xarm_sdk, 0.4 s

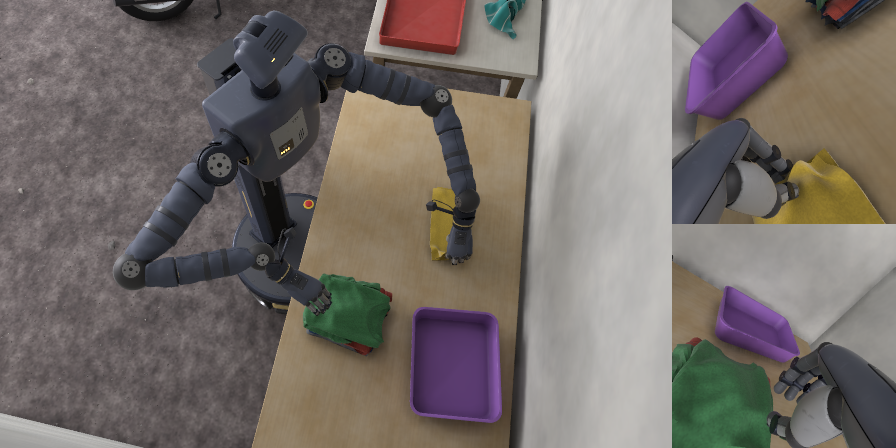R 459 -252 972, 30 7 -95, 93 22 31, 20, tips 15 29 124, 21 65 126, 4 65 125, -13 64 121, -27 66 109. L 622 168 805, -4 5 -100, -57 82 6, 0, tips 14 -35 125, 22 -49 125, 3 -50 125, -13 -47 122, -27 -49 109. Base. Camera 837 -553 2382, -32 32 -89, 74 67 -2
right.set_servo_cartesian([458.6, -252.4, 971.7, 162.2, 0.2, 103.4])
right.set_gripper_position(180)
right.move_thumb(15.0, 29.4, 124.1)
right.move_index(21.1, 64.5, 125.6)
right.move_middle(4.0, 64.9, 125.4)
right.move_ring(-12.8, 64.5, 121.2)
right.move_little(-27.5, 66.5, 108.9)
left.set_servo_cartesian([622.1, 168.0, 805.3, 176.4, -0.1, -145.4])
left.set_gripper_position(0)
left.move_thumb(14.0, -35.3, 124.8)
left.move_index(21.8, -49.2, 125.3)
left.move_middle(3.5, -50.5, 125.4)
left.move_ring(-12.6, -47.0, 121.6)
left.move_little(-27.4, -49.2, 109.0)
base.move(0.0, 0.0, 0.0)

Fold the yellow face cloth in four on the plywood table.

right.set_servo_cartesian([458.3, -252.4, 972.0, 162.1, 0.2, 103.4])
right.set_gripper_position(178)
right.move_thumb(14.8, 28.9, 124.2)
right.move_middle(4.0, 64.8, 125.4)
right.move_ring(-12.8, 64.1, 121.6)
right.move_little(-27.4, 66.5, 108.9)
left.set_servo_cartesian([617.6, 174.3, 833.1, 177.7, -0.2, -145.4])
left.move_thumb(19.9, -71.8, 106.1)
left.move_index(18.5, -29.2, 115.6)
left.move_middle(4.7, -40.1, 119.7)
left.move_ring(-12.5, -47.5, 121.1)
left.move_little(-27.1, -49.5, 108.7)
